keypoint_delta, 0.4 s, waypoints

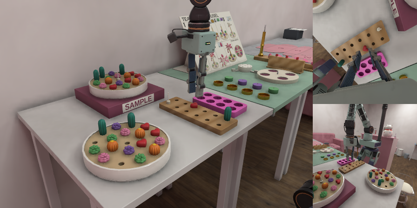R 123 291 759, 0 100 -1, -45 1 89, 30. Camera 377, -1 41 91, 100 2 0

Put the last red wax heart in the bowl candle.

R500543501500500500500500500
